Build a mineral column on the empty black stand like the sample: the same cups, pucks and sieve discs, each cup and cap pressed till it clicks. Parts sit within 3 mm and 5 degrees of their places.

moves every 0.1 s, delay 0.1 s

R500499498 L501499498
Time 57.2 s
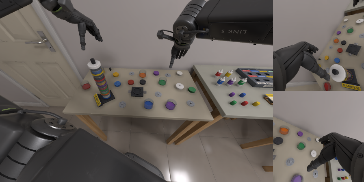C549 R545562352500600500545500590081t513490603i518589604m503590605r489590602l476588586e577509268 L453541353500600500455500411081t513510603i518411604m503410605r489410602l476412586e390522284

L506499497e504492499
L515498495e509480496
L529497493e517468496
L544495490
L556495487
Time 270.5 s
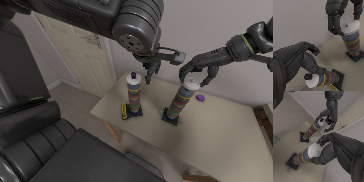C549 R548556308500600500410500543047t513510605i521569605m505570605r491535547l482535543e612520240 L514556316499600500456500410054t512494605i520428605m505427605r492466555l482468550e429499306

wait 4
R500500499
hold
hold
R500501500
R500503501500501500500
R500506501
R500507500
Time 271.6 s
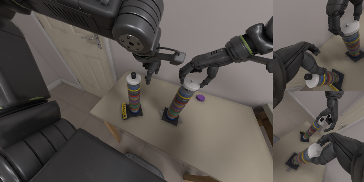C549 R548557309500600500410500544047t513510605i521569605m505570605r491535547l482535543e612520240 L514556316499600500456500410054t512494605i520428605m505427605r492466555l482468550e429499306

R500507499
R500506499
hold
hold
hold
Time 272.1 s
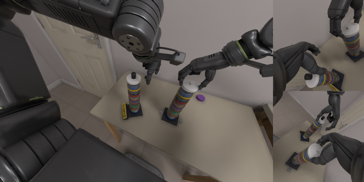C549 R548559309500600500410500544047t513510605i521569605m505570605r491535547l482535543e612521240 L514556316499600500456500410054t512494605i520428605m505427605r492466555l482468550e429499306

R499502499
R500503499
R500504499
R500505499
R500506499t505541486i497478496m500479495r500501499
R500506499
R500507499
R500508499
R501509500
R501510500
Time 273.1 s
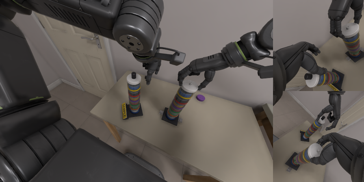C549 R548560309500600500410500544047t513510605i520569605m505570605r492536547l482535542e613522241 L514556316500600500456500410054t512494605i520428605m505427605r492466555l482468550e429499307

R501510500t503541486i498479496
R501511500
hold
R501510499
R500505499
R500500499
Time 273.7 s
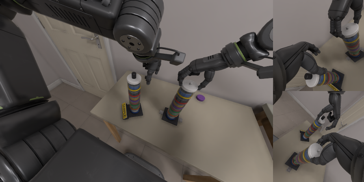C548 R549560310500600501410499544047t513510604i521569605m505570605r492536547l482535542e613522241 L514556316500600500456500410054t512494605i520428605m505427605r492466555l482468550e429500307

R499499500
hold
R499500499
hold
hold
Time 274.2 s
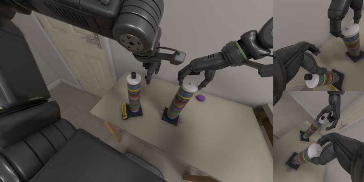C549 R548559309500600500410500544047t513510604i521569605m505570605r492536547l482535542e612522241 L514556316499600500456500410054t512494605i520428605m505427605r492466555l482468550e429499306

hold
R500499499t501522496i499489499m500489498
R500498499t499500500i500499500m500499500e499496499
Rt500499500i500501500m500501500
R499498499t500499500i500502500m500502500
Rt500499500i500502500m500502500
R499497498t500499500i500502500m500502500
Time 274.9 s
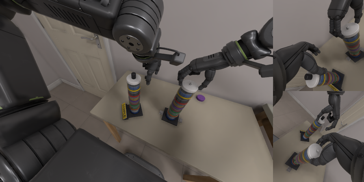C549 R548559309500600500410500544053t513507604i521572605m505572605r492536547l482535542e612521240 L514556316499600500456500410054t512494605i520428605m505427605r492466555l482468550e429499306

R500489498t500492499i499507500m500507500r500499503l500499503
R500480499t500492500i499509500m500509500
R500481499t500494500i499505500m500506500r500498506l501499505
Rt500499500i499500500m500501500r500499503l500499503
R499495499m500498500
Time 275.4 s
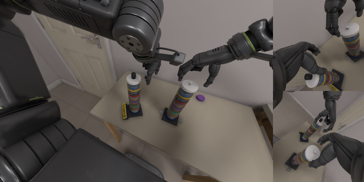C549 R548554309500600500410500544069t513499604i520579605m505581606r492534552l482533547e611520240 L514556316499600500456500410054t512494605i520428605m505427605r492466555l482468550e429499306

Rr500500502l500500501
Rr500499502l501500501
Rr500500502l501500501
R501497498501501500500r500500502l500500501 L500499504t500495500i500506500m500506500
R505493497501503500500l500500501 L500500513t500489500i500511500m500511500
R514491495500508500500l500500501 L501503527500499499500t500496500i500502500m500501500
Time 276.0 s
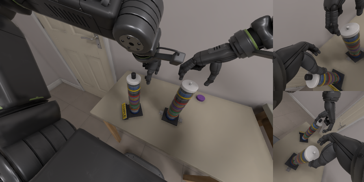C549 R549553309500600501411500545066t513500604i520578605m505579606r492534555l482533549e611519239 L514556317499600500456500410044t512490605i520433605m505433605r492466555l482468550e429500307

R524493493500512500500 L502507540t501490499i499504500m500504499r500500499l500499499
R534497490500517500500e511501469 L502515551t500498500i500503500m500504500r500500501l500500501
R542500488500520500500e513504463 L503523558t500497500m500505500r500500501l500500501e503521520
R546502486500522500500e513506461 L503531561t500497500i500502500m500501500e506522521
R547505486500523500500e513510462 L503536562t501488498i499506499m500504499r500500498l500500498e509523522
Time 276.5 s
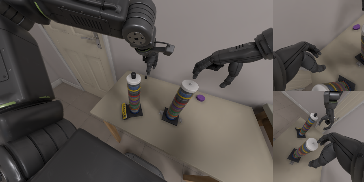C549 R562551305500600501423499564066t513500604i520578605m505579606r492534555l482533550e616520227 L515562337500600499456499410033t513483604i520438605m505438605r492466556l482467550e429507314

R544507487500522500500e511511465 L503540561t499500500i500501500m500501500r499500500l501500500e509530526
R539509488500519500500 L502543560t500503500i500499500e510535528
R530509491500515500500 L502545558r500500501l500500501
R520508494500511499500 L502547557e513538525
R511506496500507499500 L502548555m500499500e515539523
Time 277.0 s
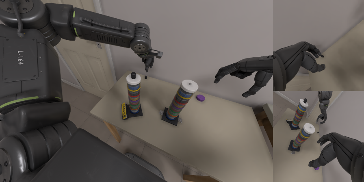C549 R577555301499600501442499581066t513500604i520578605m505579606r492534555l482533550e620525215 L517579362500600499456499410031t513482604i520439605m505439605r492466556l482467550e433520324

R505504497 L502549554
L502550553
L502552552
L502550548
L502544541
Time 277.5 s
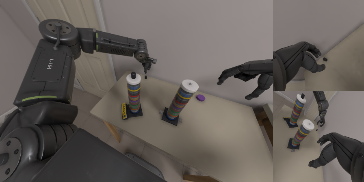C549 R579556300500600501445499583066t513500604i520578605m505579606r492534555l482533550e620525214 L518600383500600499456499410031t513482604i520438605m505438605r492466556l482467550e441534331

L501535530
L501526518
L501517509e511509503
L500511504
hold
